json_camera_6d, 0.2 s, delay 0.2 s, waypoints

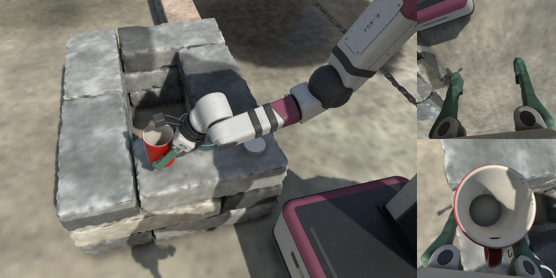R -117 30 802, -62 43 66, 15 -76 64, 78. L 152 353 411, -3 64 76, 25 74 -62, 100. Camera 1009, 3 -64 -76
{"right": {"position": [-0.117, 0.030, 0.802], "rotation": [-0.773, -0.490, -0.404, 0.145, -0.756, 0.639], "gripper": 0.078}, "left": {"position": [0.152, 0.353, 0.411], "rotation": [0.968, -0.173, 0.181, 0.248, 0.745, -0.619], "gripper": 0.100}}

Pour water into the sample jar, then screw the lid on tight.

{"right": {"position": [-0.123, 0.035, 0.819], "rotation": [-0.781, -0.400, -0.480, -0.002, -0.766, 0.642], "gripper": 0.068}, "left": {"position": [0.152, 0.353, 0.411], "rotation": [0.968, -0.173, 0.181, 0.249, 0.745, -0.619], "gripper": 0.100}}
